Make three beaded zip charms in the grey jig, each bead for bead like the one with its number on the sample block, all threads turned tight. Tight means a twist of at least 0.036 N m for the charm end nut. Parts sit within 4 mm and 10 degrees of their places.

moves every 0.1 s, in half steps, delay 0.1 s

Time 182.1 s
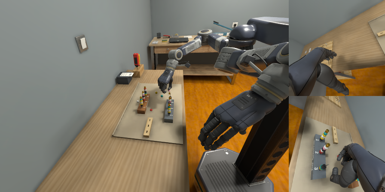C534 R522622442500600500435500424012t518528607i517566608m506544574r490540566l479539559e598559510 L545581314500600500599500516096t515512623i521394624m504394625r487393622l472396602e579556385

R407494528500492500500e434516477
R408494527500490500500e432518471
R408492527500490500500e426520462
R407492528501492502500e427514457
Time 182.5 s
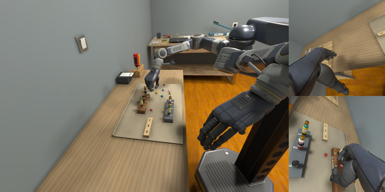C534 R501621448501600500440500420012t518528607i517566608m506544574r490540566l479539559e584564505 L545581315500600500599500516096t515512623i521394624m504394625r487393622l472396602e579556385

R408496530501492502500
R412498529501492502500
R428510523
R447530516501498502500
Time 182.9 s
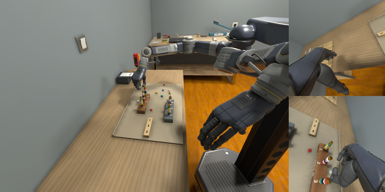C534 R480620455501600500446500416012t518528607i517566608m506544574r490540566l479539559e567567493 L545581314500600500599500516096t515512623i521394624m504394625r487393622l472396602e579556385

R471558511501498502500
R491580504e479536471
R500582503
R503570500501500502500
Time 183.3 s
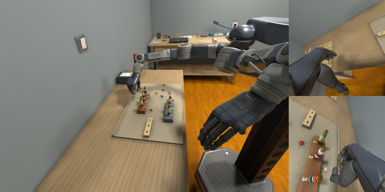C534 R473633457501600499448500415012t518528607i517566608m506544574r490540566l479539559e560573484 L545581314500600500599500516096t515512623i521394624m504394625r487393622l472396602e579556385

R503550498
R502530499
R502514499
R503502498
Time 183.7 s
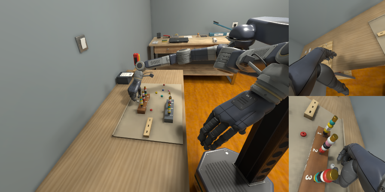C534 R472645457500600500448500415012t518528607i517566608m506544574r490540566l479539559e559580481 L545581314500600500599500516096t515512623i521394624m504394625r487393622l472396602e579556385

hold
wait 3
R503496498
hold
R503496498
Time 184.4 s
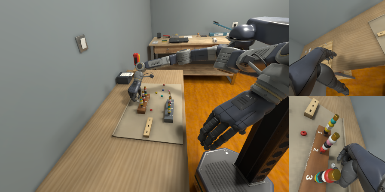C534 R472646457500600500448500415012t518528607i517566608m506544574r490540566l479539559e559580481 L545581314500600500599500516096t515512623i521394624m504394625r487393622l472396602e579556385

hold
hold
R504512499
R504526499
R503528498
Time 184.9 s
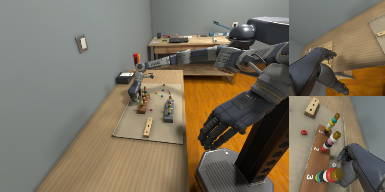C534 R473648457500600500448500415012t518528607i517566608m506544574r490540566l479539559e559581481 L545581314500600500599500516096t515512623i521394624m504394625r487393622l472396602e579556385

R503520498
hold
R503500498
Rt500504500i501496500
Rt500505500i501495500
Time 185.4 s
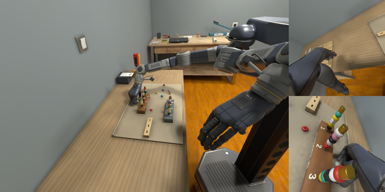C534 R473651457500600500448500415012t518528607i517566608m506544574r490540566l479539559e558583479 L545581314500600500599500516096t515512623i521394624m504394625r487393622l472396602e579556385

Ri501495500
Ri500495500
Ri500495500
Rt500498499i500499499
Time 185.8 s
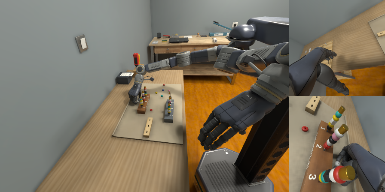C534 R473651457500600500448500415005t518532607i518561608m506544574r490540566l479539559e558583479 L545581314500600500599500516096t515512623i521394624m504394625r487393622l472396602e579556385

Rt500499499i500499499m500500498r500500498l500500499
Rt500502499i500497499m500500497r500500497l500500498
hold
Rm500500497r500501498l501500498
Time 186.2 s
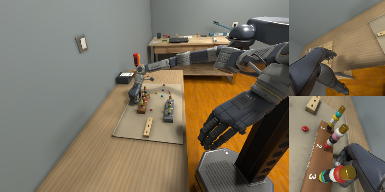C534 R473651457500600500448500415006t518531606i518560607m506544572r490540565l478539558e558583479 L545581315500600500599500516096t515512623i521394624m504394625r487393622l472396602e579556385

Rr500501498
R504496499
R504478499
R502454499e501476512
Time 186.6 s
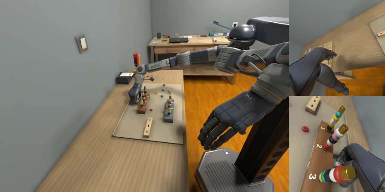C534 R473651457500600500448500415005t518532607i518560608m506544570r490541562l479539556e559583479 L545581314500600500599500516096t515512623i521394624m504394625r487393622l472396602e579556385

R502426499e501458519
R503406498
R505400496500498500500
R509406496500494500500
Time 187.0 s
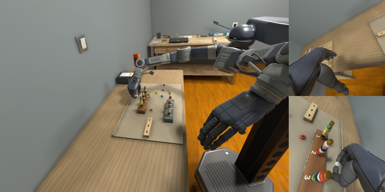C534 R473637457500600500447500415005t518532607i518559608m506544570r490541562l479539556e560575484 L545581315500600500599500516096t515512623i521394624m504394625r487393622l472396602e579556385

R527426490500490500500e510462520
R547450483500484500500
R572476477500476500500
R590492471499470498500
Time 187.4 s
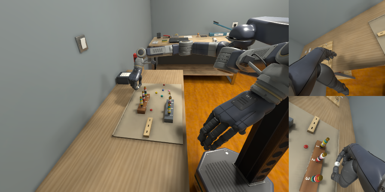C534 R478621455500600500454500411005t518532607i518559608m506544570r490541562l479539556e564567490 L545581314500600500599500516096t515512623i521394624m504394625r487393622l472396602e579556385

R595498471499466498500e546504536
R594500469500464500500e536500529
R591500469500464500500e535504524
R591500469499466498500e535508521
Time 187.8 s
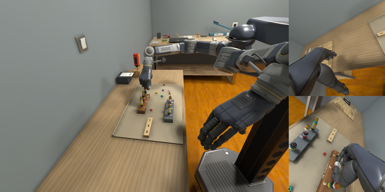C534 R498620449500600500478500403005t518532607i518559608m506544570r490541562l479539556e574568498 L545581315500600500599500516096t515512623i521394624m504394625r487393622l472396602e579556385

R594500469499466498500e534506520
R595502471500466500500e533506518
R587504474500474500500e531510515
R574508476500480497500e525510511
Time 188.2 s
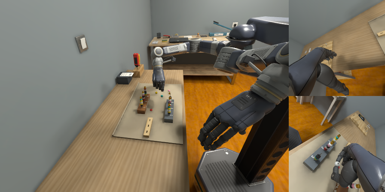C534 R516620444500600500501500400005t518532607i518559608m506544570r490541562l479539556e582569503 L545581314500600500599500516096t515512623i521394624m504394625r487393622l472396602e579556385

R547514483500488497500e514510505
R523518491500494500500e506510501
hold
R503502498
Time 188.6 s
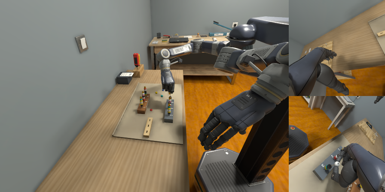C534 R529623440500600501514501401005t518532607i518559608m506544570r490541562l479539556e587571505 L545581314500600500599500516096t515512623i521394624m504394625r487393622l472396602e579556385

hold
hold
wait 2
R500500500
hold
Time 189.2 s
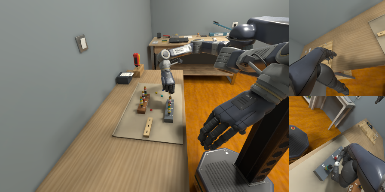C534 R529624440500600500514500401005t518532607i518559608m506544570r490541562l479539556e587571505 L545581314500600500599500516096t515512623i521394624m504394625r487393622l472396602e579556385

hold
hold
R503506498
R502514496
R500524497
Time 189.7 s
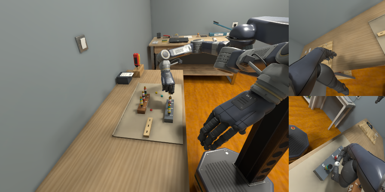C534 R529624440500600500514500401005t518532607i518559608m506544570r490541562l479539556e587572505 L545581314500600500599500516096t515512623i521394624m504394625r487393622l472396602e579556385

R500528497
R503528498
R503522498t500501499
R502512499i500499500
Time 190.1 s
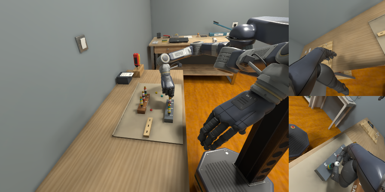C534 R529631439500600500514500401005t518532607i518559608m506544570r490541562l479539556e587575505 L545581315500600500599500516096t515512623i521394624m504394625r487393622l472396602e579556385

R502502499t500499500i500501500
R502498499500500500500t500497500i500502500
Rt500496501i500503500
Rt500495500i500504499
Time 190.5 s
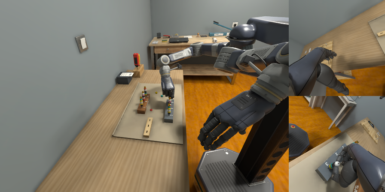C534 R529632439500600500514500401006t518532607i518560608m506544570r490541562l479539556e587576504 L545581314500600500599500516096t515512623i521394624m504394625r487393622l472396602e579556385

Rt500498500i499505500m500500502r500500501l500500501
Ri499503500m500500503r500500502l500500502
Rm500500504
Rm500500502r500500502l500500502
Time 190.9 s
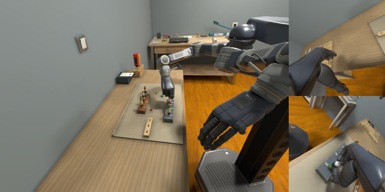C534 R529632439500600500514500401013t518527607i518565608m506544571r490541563l479539557e587576504 L545581314500600500599500516096t515512623i521394624m504394625r487393622l472396602e579556385

Rm500500502r500500502
hold
Rl500500501
R503494498e494494499
R503478498e497482502
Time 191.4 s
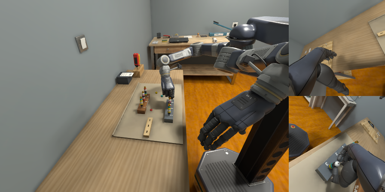C534 R529632439500600500514500401012t518527607i517566608m506544574r490541566l479539559e587576504 L545581314500600500599500516096t515512623i521394624m504394625r487393622l472396602e579556385

R502460499e497480502
R493452497500500503500e493480500
R485458493499502506500e489480498
R463484487500506510500e483494493
